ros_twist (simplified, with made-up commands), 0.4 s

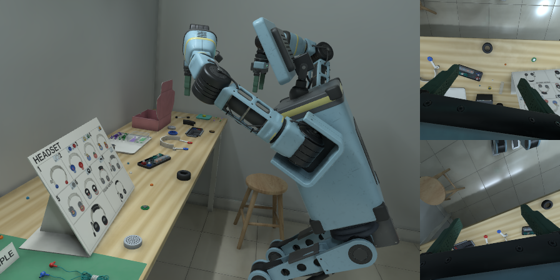R 343 -262 379, 0 0 -100, 0 100 0, 110. L 521 73 379, 0 0 -100, 0 100 0, 110. Base. Camera 26 1237 586, 32 -90 -30, -93 -36 10

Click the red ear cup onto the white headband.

right_twist: {linear: {x: 0.000, y: 0.000, z: 0.000}, angular: {x: 0.00, y: 0.00, z: 0.00}}
right_gripper: {position: 0.110}
left_twist: {linear: {x: 0.000, y: 0.000, z: 0.000}, angular: {x: 0.00, y: 0.00, z: 0.00}}
left_gripper: {position: 0.110}
cmd_vel: {linear: {x: 0.094, y: -0.096}, angular: {z: 0.059}}
